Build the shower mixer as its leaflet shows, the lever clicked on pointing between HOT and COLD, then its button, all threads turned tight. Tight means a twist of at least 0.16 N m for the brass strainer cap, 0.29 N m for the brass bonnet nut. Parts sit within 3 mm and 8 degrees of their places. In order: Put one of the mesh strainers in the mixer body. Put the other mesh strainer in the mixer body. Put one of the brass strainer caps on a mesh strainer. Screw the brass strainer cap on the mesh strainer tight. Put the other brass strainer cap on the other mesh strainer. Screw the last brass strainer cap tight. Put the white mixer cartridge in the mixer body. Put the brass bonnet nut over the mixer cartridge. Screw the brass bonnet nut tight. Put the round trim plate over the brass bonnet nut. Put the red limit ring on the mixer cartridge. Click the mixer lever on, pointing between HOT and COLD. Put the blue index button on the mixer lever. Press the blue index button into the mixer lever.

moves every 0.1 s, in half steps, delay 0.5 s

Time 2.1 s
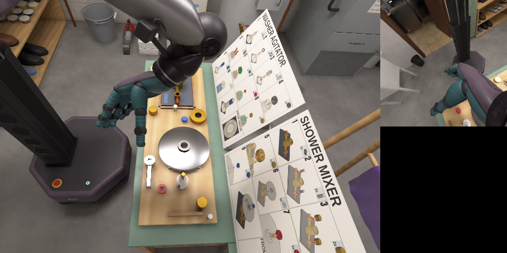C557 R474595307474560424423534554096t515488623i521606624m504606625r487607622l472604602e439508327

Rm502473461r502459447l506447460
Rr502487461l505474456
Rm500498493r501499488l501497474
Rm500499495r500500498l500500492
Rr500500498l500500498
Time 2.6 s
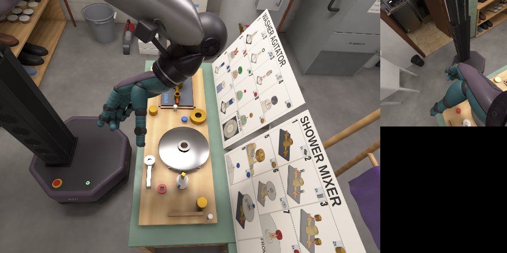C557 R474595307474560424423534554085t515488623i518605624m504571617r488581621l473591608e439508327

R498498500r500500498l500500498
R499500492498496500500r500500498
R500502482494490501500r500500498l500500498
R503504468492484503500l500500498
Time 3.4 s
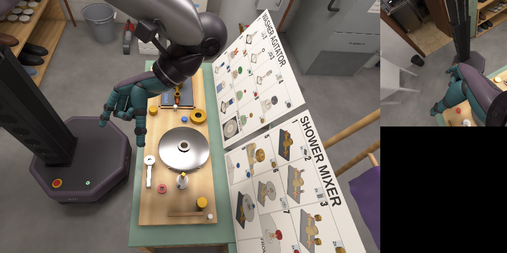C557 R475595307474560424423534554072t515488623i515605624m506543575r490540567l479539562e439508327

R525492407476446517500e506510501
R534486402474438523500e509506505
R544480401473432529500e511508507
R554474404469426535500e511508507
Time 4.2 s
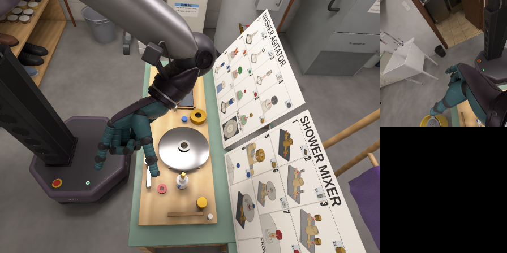C557 R480595286500545411407532516072t515488623i515605624m506543575r490540566l479539560e441509328

R601472465458410577500e513510509
R605482485455410585500e513510509
R605494505449412592500e513512509
R599508526446414596500e513512509
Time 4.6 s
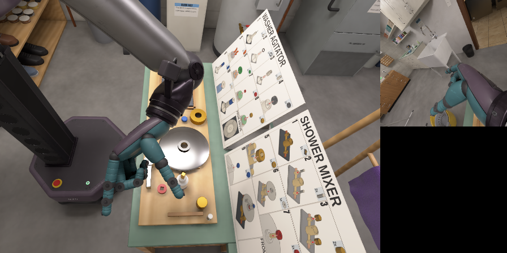C557 R491590271528534410404511474072t515488623i515605624m506543575r490540566l479539560e442510329

R591526541440416599500e511510509
R578542554438418601500e513512509
R563558564434418601500e511508509
R548570571432422602500e511508509
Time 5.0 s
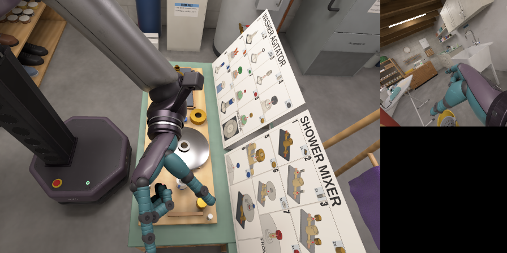C557 R507586264556532423430468436072t515488623i515605624m506543575r490540566l479539560e444511330

R534578573432424598500e509506507
R519578568433426591500e505500506
R509574563435430587500e500494502
R498568555436434581500e496490498
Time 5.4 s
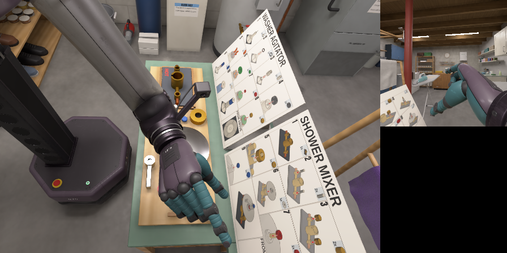C557 R523589269567544440489426433072t515488623i515605624m506543575r490540566l479539560e446513332

R491560547437438575500e496488498
R484554536441442568500e494484499
R477548527444446562500e492484497
R474540517447452556500e492484497
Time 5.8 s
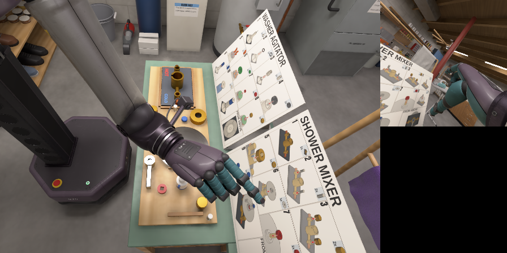C557 R530600280562559448551419470072t515488623i515605624m506543575r490540566l479539560e448514333

R471534509451456549500e492486497
R470526503456462543500e494486499
R472522501463468536500e494488499
R476516498471474529500e496490500
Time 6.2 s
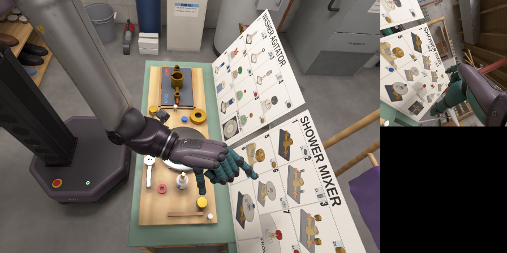C557 R529611287554565446582446517072t515488623i515605624m506543575r490540566l479539560e447512333

R480512500476480523500e498494500
R486506499483486514500
hold
R494500501496496504500
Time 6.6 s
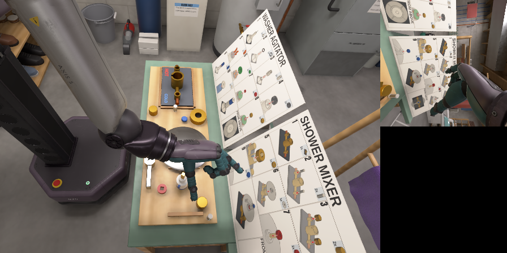C557 R525617289549564441585478548072t515488623i515605624m506543575r490540566l479539560e446510333

hold
hold
R498498502
hold
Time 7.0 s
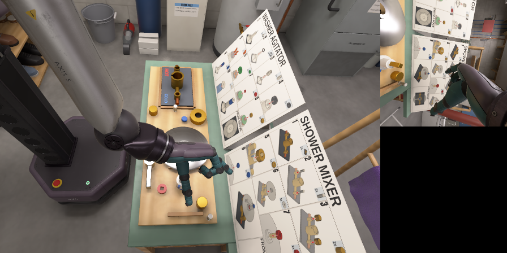C557 R522619289548562438580498560072t515488623i515605624m506543575r490540566l479539560e445508333

hold
hold
R498496502
R496496504
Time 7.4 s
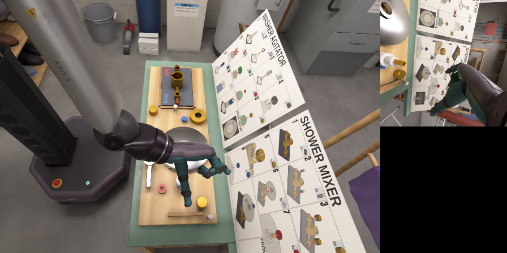C557 R521620288548562438579500561072t515488623i515605624m506543575r490540566l479539560e445508333

hold
hold
hold
hold
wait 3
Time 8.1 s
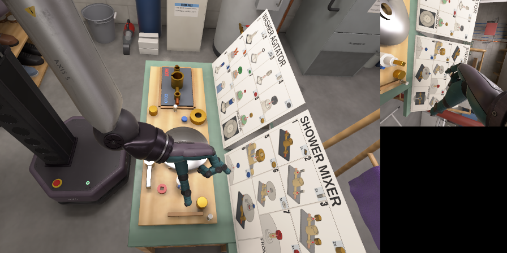C557 R521619289548562438579500561072t515488623i515605624m506543575r490540566l479539560e445508333

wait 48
R502518496500498498500t500511502i500483502
R503540490500494498500
R508576479500490500500t500513501i500486501
R511600473500486500500t500510500i500490500
R513616469500484500500t500509500i500490500
R513618469498484498500t500509500i500490500
R509602475498488498500t500509500i500489500
R506578483498490498500t500508500i500488500
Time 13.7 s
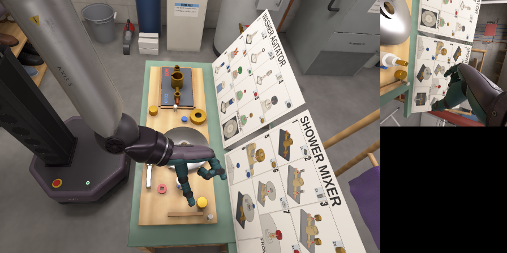C557 R522623288549562438578500562054t515498625i515590626m506543575r490540566l479539560e446510332

R503546490t500508499i500494499
R502524496t500509499i500494499
Rt500510500
Rt500502500i500496500m500500499
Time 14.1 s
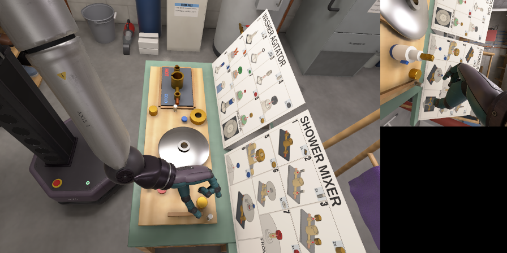C557 R524640283554562442573500568037t515509625i515578626m506543575r490540566l479539560e446529329

Rt501515496i502482495m500500497r500500498l500500498
Rt500503499i500498500m500501500r500500501l500500499
Rt501518495i502487495m500500499r500500499l500500498
R500508498t499496501i499507502m500500502r500500501l501500501
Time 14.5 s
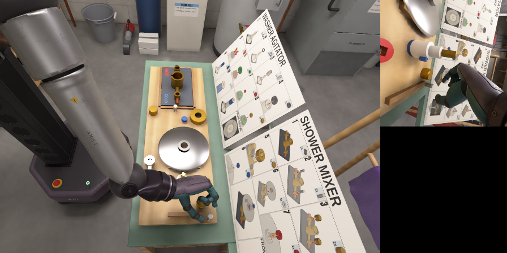C557 R525648281556561444571500571021t515520624i515568625m506543575r490540566l479539560e446542328

R504520496t500508498i501492498m500500499r500500499l501500499
R505530493502500500500t499492503i498511503m500500501r500500501l500500501
R507532493l500500501
R505530493
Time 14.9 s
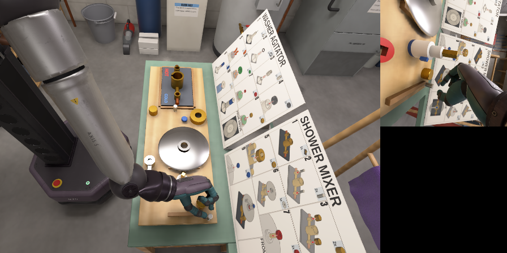C557 R525648281556561444571500571007t516530623i516559623m506544573r490540565l478539559e446543329

R505526493
R504518496
hold
hold
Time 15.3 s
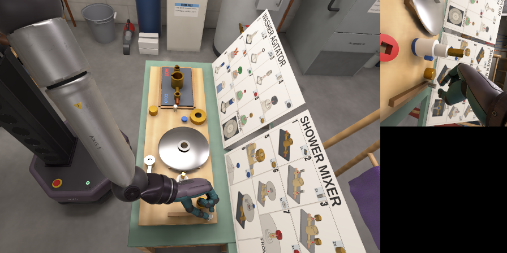C557 R526651280556561444571500571005t515532623i516560624m506543574r490540565l479539559e445546329

R498500502
hold
hold
Rt500506500i500497500
